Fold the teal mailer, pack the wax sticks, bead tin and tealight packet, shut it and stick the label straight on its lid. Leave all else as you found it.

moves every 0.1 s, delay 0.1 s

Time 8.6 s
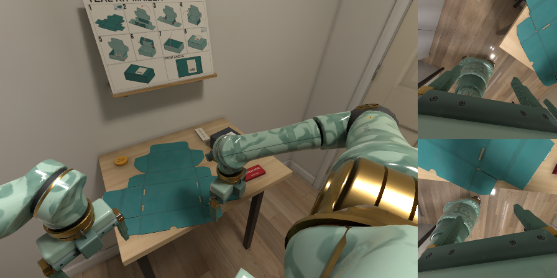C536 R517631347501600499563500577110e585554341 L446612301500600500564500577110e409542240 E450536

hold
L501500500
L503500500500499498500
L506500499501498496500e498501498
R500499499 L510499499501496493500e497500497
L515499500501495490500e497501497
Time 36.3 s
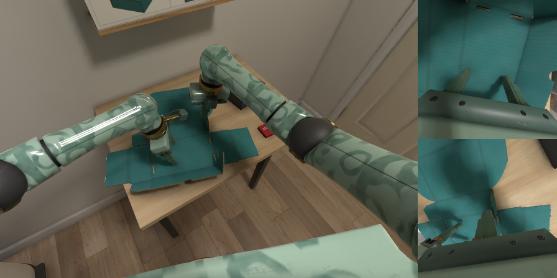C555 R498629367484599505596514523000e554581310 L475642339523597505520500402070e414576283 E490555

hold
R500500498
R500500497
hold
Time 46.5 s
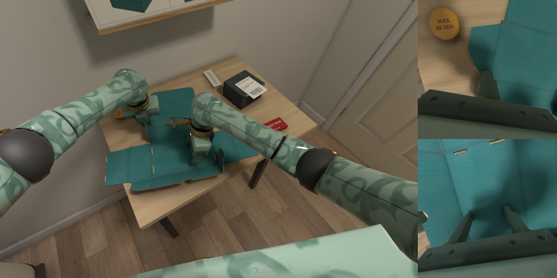C555 R488646339477597494476500597070e559593300 L448641370495597522597500522000e426569293 E490555

L502490495
L502490493500500500500
L502489492501500500500
R501511499 L502489490501500500500
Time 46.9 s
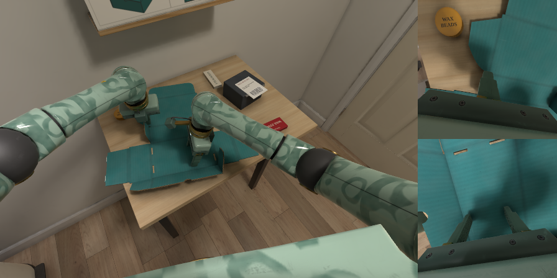C555 R488646339477597494476500597070e559593300 L449637367495597522597500522000e420567292 E490555

R502512499 L503489488502500501500
R502514499 L504490485502500500500
R503516499 L505491483502500500500
L505494480502500500500
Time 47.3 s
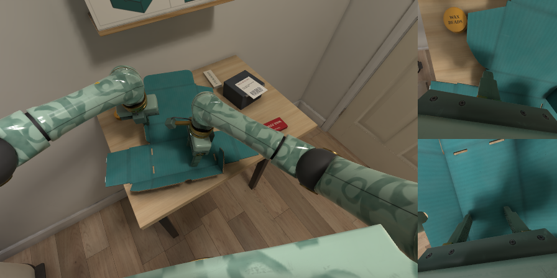C555 R488646339476597494476500597070e559593300 L450632363494596527597500522000e413567289 E490555

L506496477502500500500
L506501476501500500500
L506505477501500500500
L505509479500500500500
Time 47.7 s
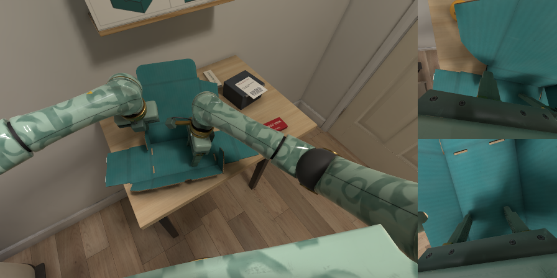C555 R488646339476597494476500597070e559593301 L452628354493595532597500523000e406567285 E490555

L504511482
L502511488
L501510494
L499510498
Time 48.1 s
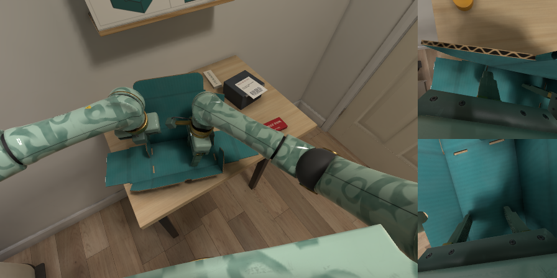C555 R488646339476597494476500597070e559593301 L454630346493594533597500523000e402569282 E490555

L499511500
L499511500
hold
hold
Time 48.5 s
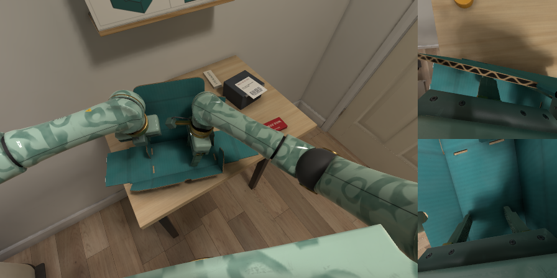C555 R488646339476597494476500597070e559593301 L454631345493594533597500523000e402569282 E490555

L498513500
R502514499 L498516499
R501507499
R501496498
R506483494501501498500
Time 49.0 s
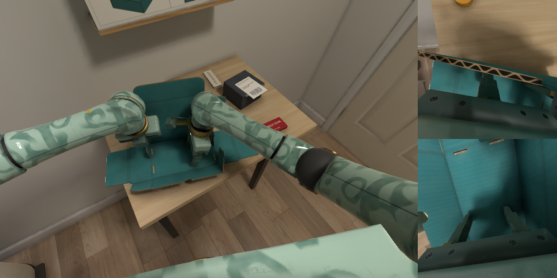C555 R488646339477597494476500597069e559593301 L454631344493594533597500522000e402570281 E490555

R513470492503501497500e515499501 L499512501
R520468488505501494500
R525471486507501490500
R528474487507501488500
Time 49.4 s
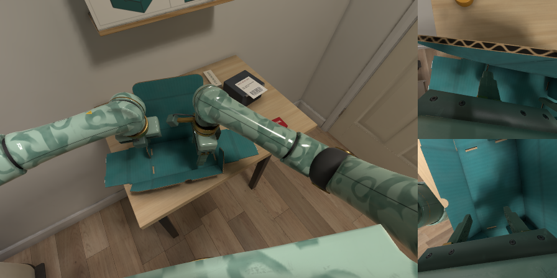C555 R495634334483599500477496597070e566592301 L454632344492594533597500523000e402570281 E490555

R530478488507501489500
R530490494505500492500
R526502500502500495500
R515511502
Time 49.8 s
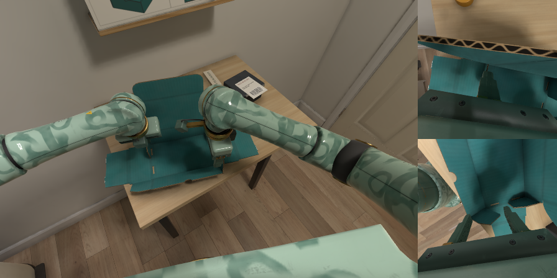C555 R507627330496599510476489597070e575589303 L454632344492594533597500523000e402570281 E490555

R505515503
R499507509
R496498516e491499504
R495495519499500500500
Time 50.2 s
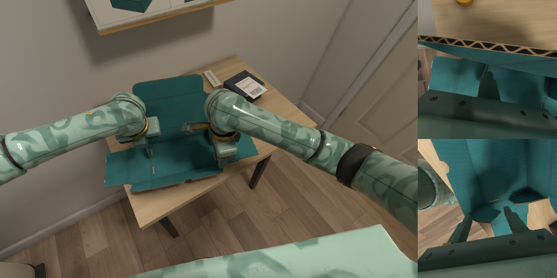C555 R509630332497599510477490597070e578590302 L454632344492594533597500523000e402570281 E490555

R495498520497500499500
R495501521497500499500
R496504520497500499500
R496506518498500500500
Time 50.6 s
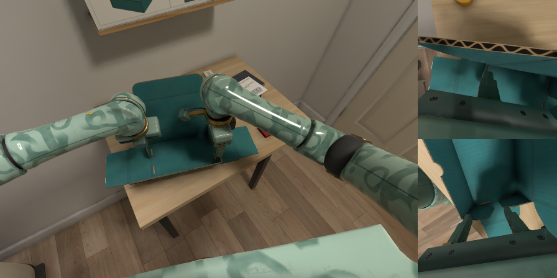C555 R507629340499600506476494597070e572587305 L454632344492594533597500523000e402570281 E490555

R497507516498500500500
R498507512
R499507509
R500508506
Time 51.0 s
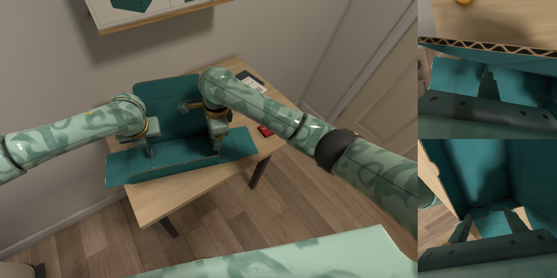C555 R506630346499600502476498597070e568585308 L454632344492594533597500523000e402570281 E490555

R501510503
R502512501
R502513500
R503514500
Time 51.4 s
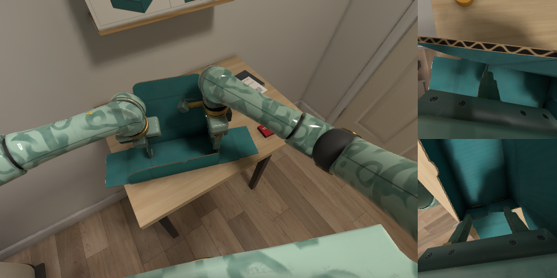C555 R506631347499600502477498597069e567585308 L454632344492594534597500523000e402570281 E490555

hold
hold
R502514500 L501505501
R501514500 L503498500497500500500
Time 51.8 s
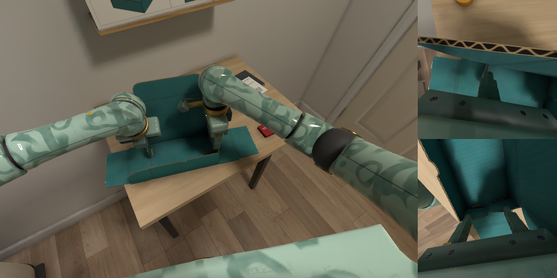C555 R506631347499600501477499597069e567585308 L454632344492594534597500523000e402570281 E490555

R501514500502500500500 L504490492495500499500
L505485480493500498500
L502489466490500497500
L500495457486500495500e483490492
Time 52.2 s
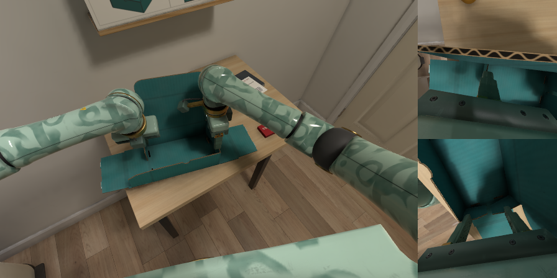C555 R506631347500600502475499597071e567585308 L454628340492595530597501524000e401568281 E490555

L499499452484500495500
L498502452484500495500
L497507455485500495500
L496514461487500496500
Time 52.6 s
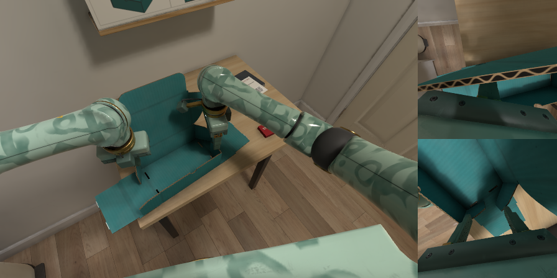C555 R505631346500600500475500597070e566585308 L452626318497599510597500524000e393565276 E490555

L497525476491499498500
L497532494495499500500
L493526510
R500502503500500500500 L500501503500500500510
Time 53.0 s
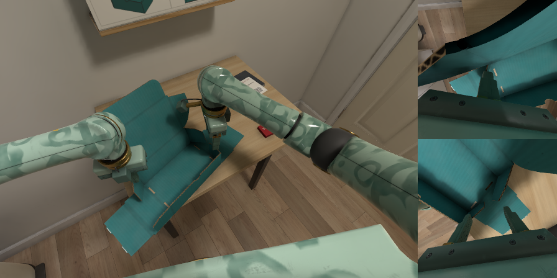C555 R505631347499600500477500597069e566585309 L451632311501600501597499524000e390567273 E490555

L502501501500500500505
hold
hold
hold
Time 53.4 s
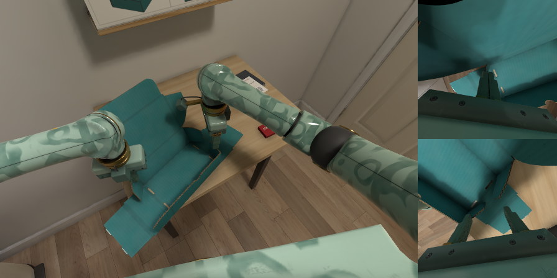C555 R505631346499600498477501597069e566584308 L451631310501600501597499524000e390566271 E490555

hold
hold
hold
hold
hold
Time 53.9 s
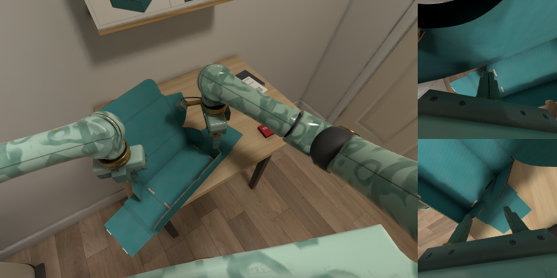C555 R505631346499600499477501597070e566585308 L451631310501600501597498524000e390566271 E490555

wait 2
R500506499 L504500501
R500508499 L507498501
R501508499 L509493501
L509488500
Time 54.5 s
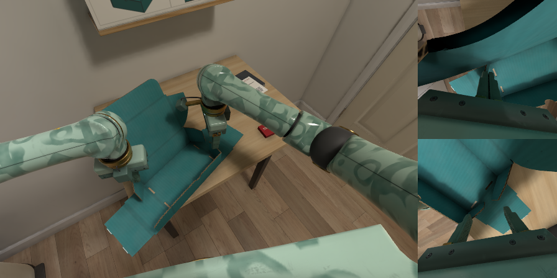C555 R505631347499600499477501597069e566585308 L453631310501600501597499525001e391566272 E490555

L509483498
L510479496
L510477493
L509478491
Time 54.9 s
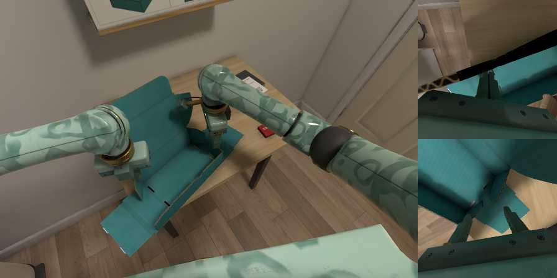C555 R505631347500600499476501597069e565584308 L455625309500600501597500525001e391563275 E490555

L506486495
R498506497
hold
hold
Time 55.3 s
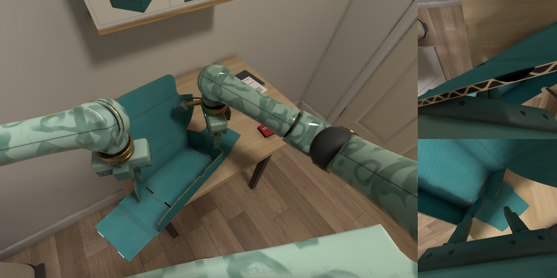C555 R505631347500600499476501597069e565585308 L457619306500600500597500525001e391560277 E490555

L498504503
L495510505
L494513506
R499505498 L494514507
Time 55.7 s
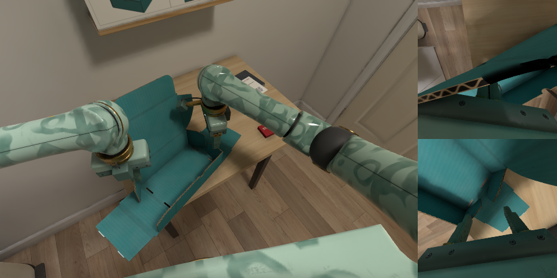C555 R505631347499600499476501597069e565585308 L456621307500600500597500525000e391561276 E490555

R500505499 L494514507
L494515506
L493515506
L493513508
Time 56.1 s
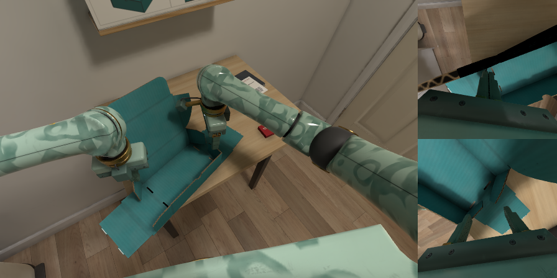C555 R505631346499600498477502597070e565585308 L453627309501600501597499525000e390564273 E490555

L493508513502500501500
L494504520504500502500
L494501524505500503500
L494501525505500503500
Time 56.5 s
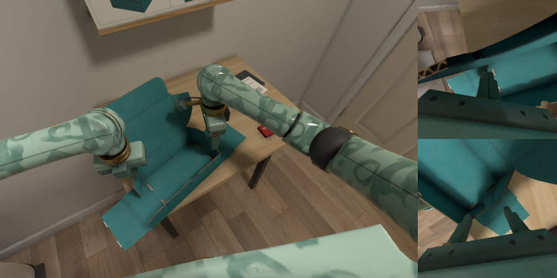C555 R504631346499600498478502597070e565585308 L451631314501600503597498524000e391566273 E490555

L496502525505501502500
L498502525506501502500
L500502525506500501500
L502501526506500500500
